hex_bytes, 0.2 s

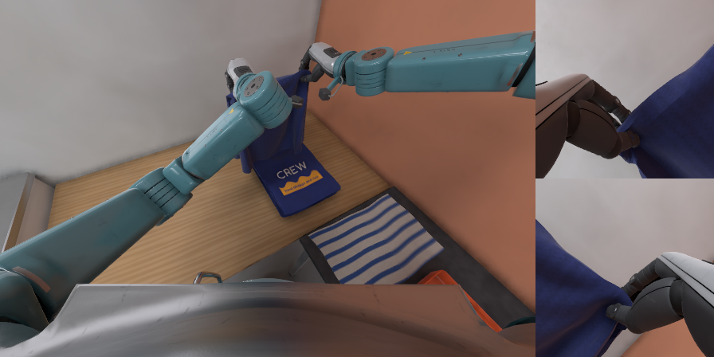R 112 260 558, -26 79 56, -34 -62 71, 0, tips 22 41 123, 22 58 127, 6 53 125. L -76 261 467, -27 79 55, 34 62 -71, 2, tips 13 -37 124, 22 -54 126, 1 -55 126. Base. Head 0 55. Camera 1478, 0 82 58, 100 0 0

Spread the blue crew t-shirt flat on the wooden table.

800800800800800800FFB800800800800800800800800800800800800800800800FFF8008008008008008008008008007FF804800800800
